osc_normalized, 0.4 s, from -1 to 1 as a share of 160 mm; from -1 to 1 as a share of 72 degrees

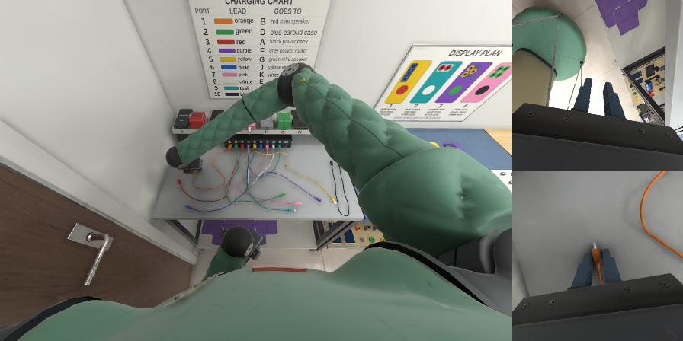R 707 201 816, 40 -8 -91, -18 -98 0, 19. L 277 -29 812, 4 -23 -97, 63 -75 21, 21. Base. Head -9 54. Camera 131 -10 1549, 57 -10 -82, -16 -99 0

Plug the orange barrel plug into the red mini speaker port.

[-0.007, 0.002, -0.003, 0.000, 0.000, 0.000, 1.00, 0.000, 0.000, 0.000, 0.000, 0.000, 0.000, 0.62, 0.000, 0.000, 0.000, 0.000, 0.000]
